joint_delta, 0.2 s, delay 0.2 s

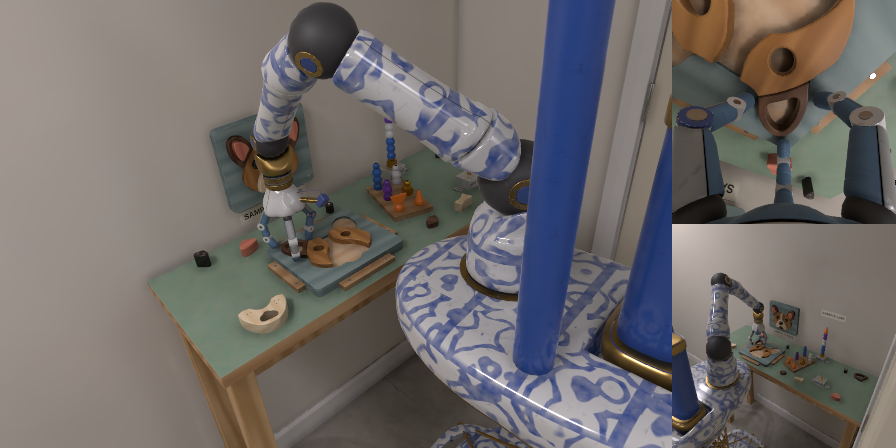R joints -42 46 -38 102 38 46 -105, 514 116 37, -1 0 -100, 0 100 0, 75, tips 0 -46 146, 40 22 147, -39 22 147. Torso joints 579. Base. Camera -245 599 622, 66 -54 -52, -68 -72 -12

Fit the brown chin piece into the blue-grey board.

R493482482517498507493502t500500500i500501499m499500500
